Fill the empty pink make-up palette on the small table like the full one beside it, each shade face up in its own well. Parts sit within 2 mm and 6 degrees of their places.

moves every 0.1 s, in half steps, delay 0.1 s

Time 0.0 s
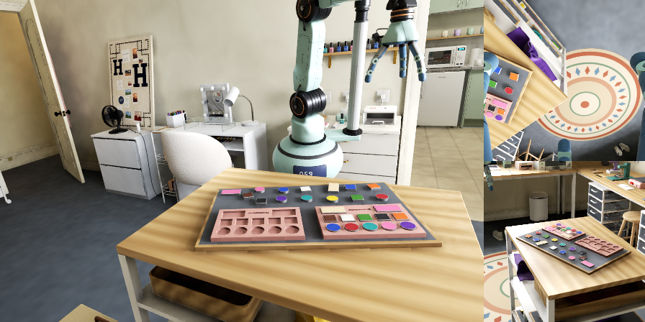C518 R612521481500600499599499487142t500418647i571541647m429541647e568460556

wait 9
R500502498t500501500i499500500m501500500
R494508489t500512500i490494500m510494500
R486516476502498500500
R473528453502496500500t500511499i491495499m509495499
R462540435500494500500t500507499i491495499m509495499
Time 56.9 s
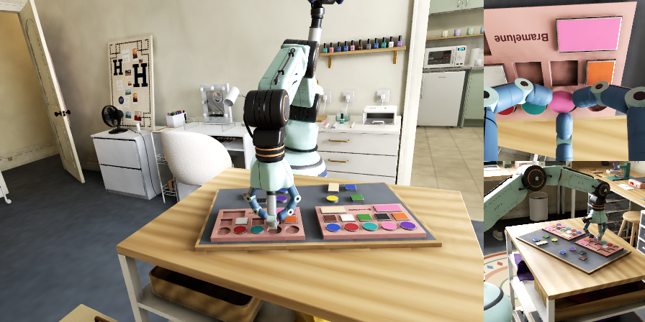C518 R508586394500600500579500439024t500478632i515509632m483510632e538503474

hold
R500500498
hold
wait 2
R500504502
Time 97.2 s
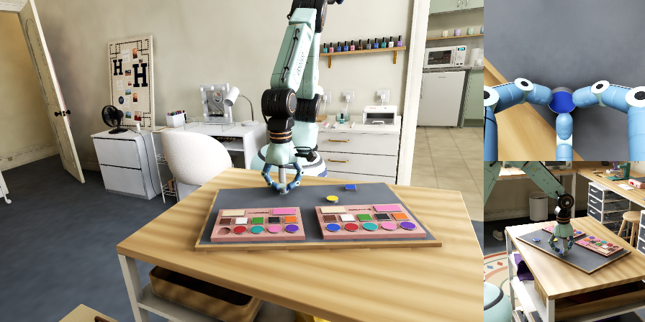C518 R520591444500600499408500462024t500478632i515509632m482510632e551472502

R485474482i496497498m504497498
R468474464500496500500
R451478442500494500500
R439486426500492502500
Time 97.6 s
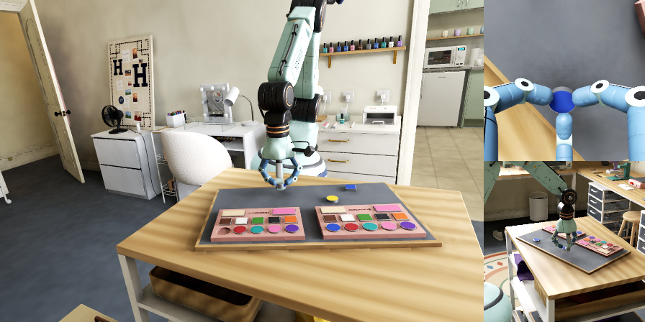C518 R516586440500600499408500461024t500478632i516509632m482510632e550472502

R434494419500492502500
R431500417500492500500i495497496m505497497
R431500417500492500500t500505497i494496496m506497497
R431502417498492500500i493496496
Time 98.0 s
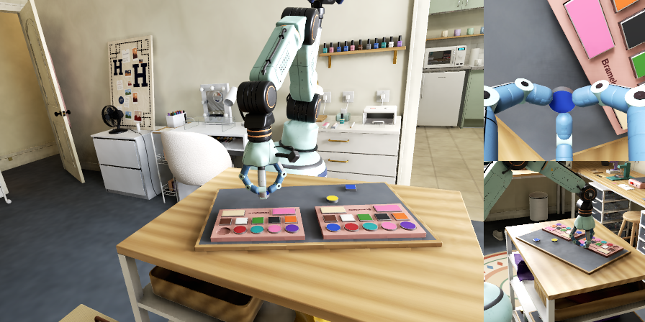C518 R503584423500600500410500455024t500478632i516509632m482510632e540482491

R431504417498492500500m507496497
R431508417498492500500
R431510417498492502500
R444510431498492502500
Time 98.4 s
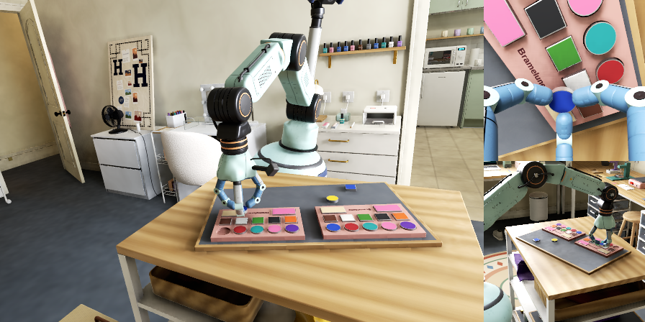C518 R486585403500600501414501449024t500478632i515509633m483510633e525508476

R463510455
R480504475
R492500489498498500500i495496496m505497496
R497500496t500504498i496497497m504497497
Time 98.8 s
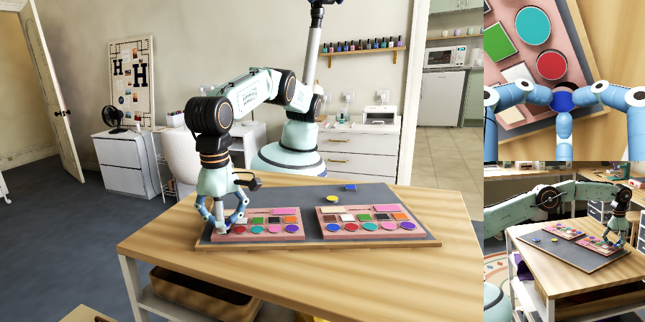C518 R479586395500600500415500447024t500478632i515509633m483510633e519522472

R500500498498500500500
hold
hold
R500502500
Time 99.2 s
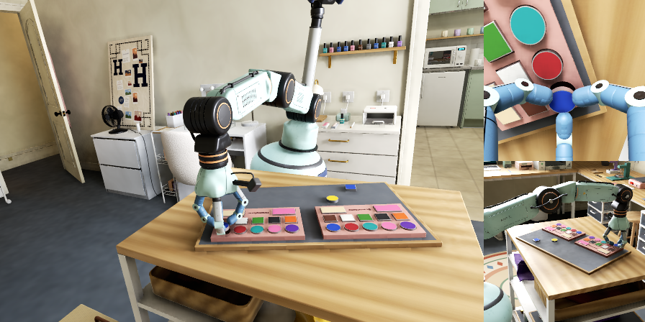C518 R479587394500600499415499447024t500478632i515509633m483510633e519522472

R500504498
R502508498
R502508498
R500508500
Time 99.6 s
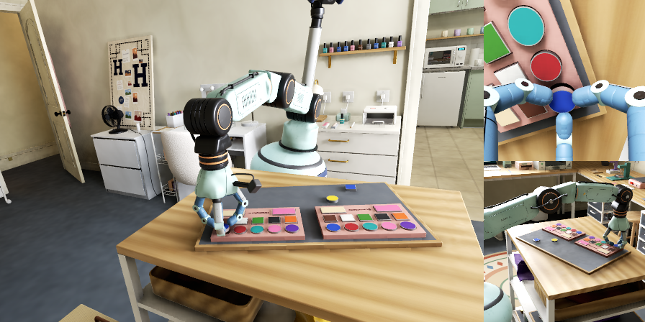C518 R479588394500600499415499447024t500478632i515509633m483510633e519523471

R500508500
hold
R500502500
hold
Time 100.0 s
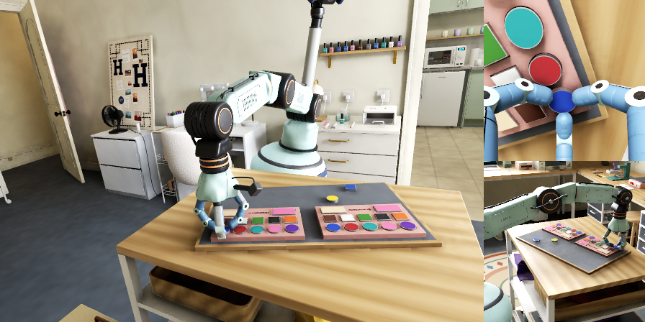C518 R479589394500600499416499447024t500478632i515509633m483510633e519523471

hold
Rt500503498i497498498m503498498
Rt500501499i499499499m501499499
R500496500t500499500i501501500m499501500
R500492502t500497500i503502500m497502500
R503482508t500494500i505503500m495503500
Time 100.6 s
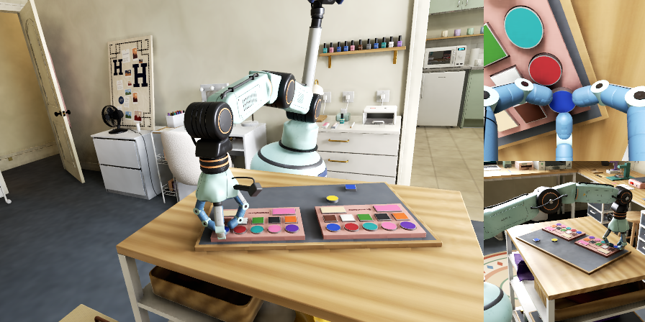C518 R479589394500600499416499447024t500478632i516509632m482510633e519523471

R508470515t500491500i511506500m491505500
R516452530
R523434545i507504500
R529422558
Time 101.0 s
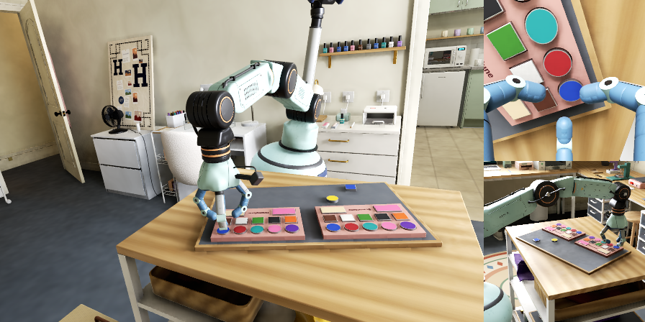C518 R481582397500600499416499446042t500470632i524514633m475514633e522513474

R532420566
R534422568
R534426566
R531434560
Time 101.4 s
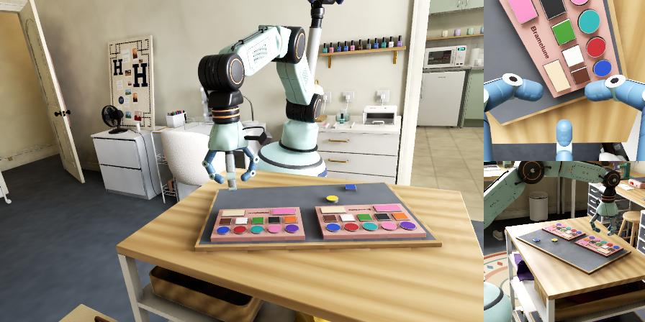C518 R487566411499600499416499446047t500468632i527516633m473516633e531490486

R524450551
R517466534
R511480521
R505490509
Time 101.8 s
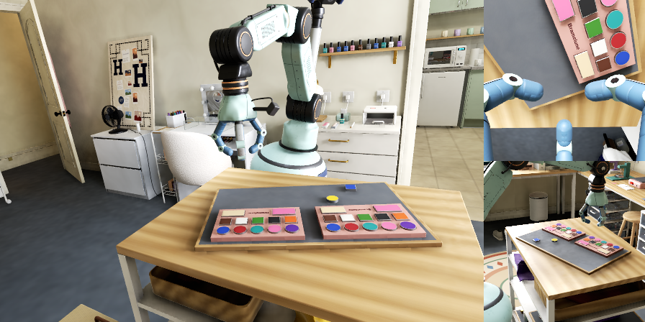C518 R493554422499600499415499447047t500468632i527516633m473516633e537479496

hold
hold
hold
hold
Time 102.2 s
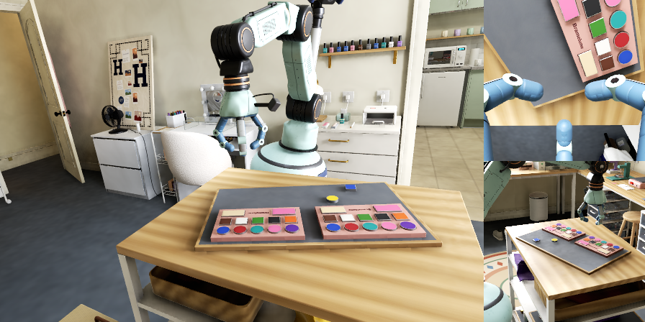C518 R493553423500600499415499447047t500468632i527516633m473516633e538478497

hold
hold
hold
hold
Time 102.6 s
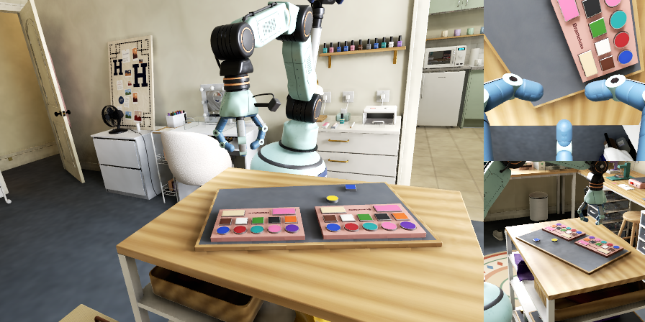C518 R494553423500600499415499447047t500468632i527516633m473516633e538478497

hold
hold
hold
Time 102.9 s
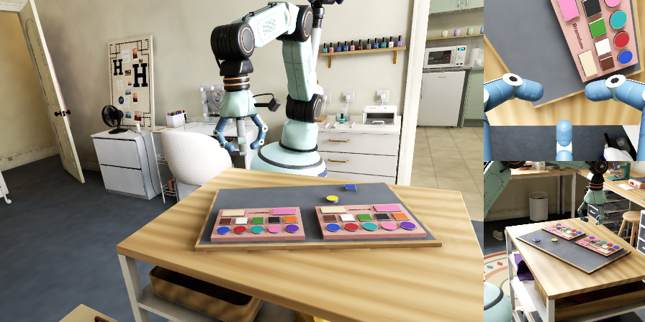C518 R494553423500600499415499447047t500468632i527516633m473516633e538478497

hold
hold
hold
hold
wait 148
done
